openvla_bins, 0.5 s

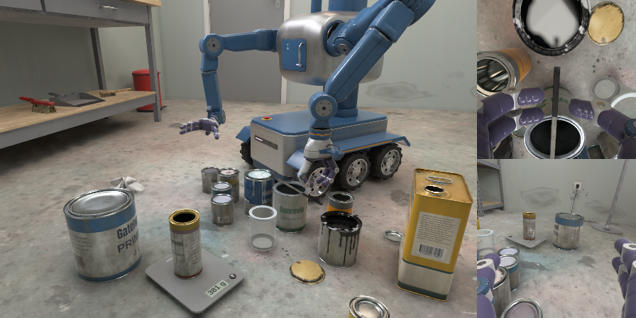R -158 -105 1274, -24 40 -89, -96 -21 16, 126, tips 0 -75 146, 12 74 147, -12 74 147. L 226 80 913, 1 94 33, -88 17 -45, 24, tips 0 21 129, 12 -20 130, -12 -20 130. Camera 566, -1 -94 -33

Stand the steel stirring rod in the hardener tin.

128 128 128 128 128 128 255 128 128 128 128 128 128 128 128 128 130 160 136 128 128 128 28 128 124 127 128 131 127 128 133 127
